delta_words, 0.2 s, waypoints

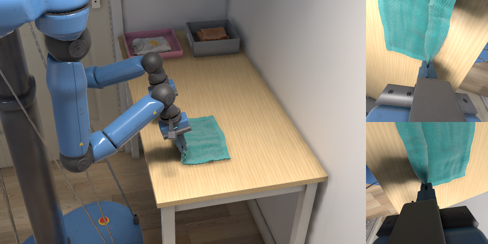R -5 1029 1245, 26 96 6, 94 -27 20, 5. L -51 1030 1452, 26 96 6, -94 27 -20, 5. Base. Camera 1093, 0 60 80, 100 0 0

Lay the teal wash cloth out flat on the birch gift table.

R left 19 down 11 near 4 tipnear 1 tipleft 5 open 1 L left 19 down 11 near 4 tipnear 1 tipleft 5 open 1 B500500500
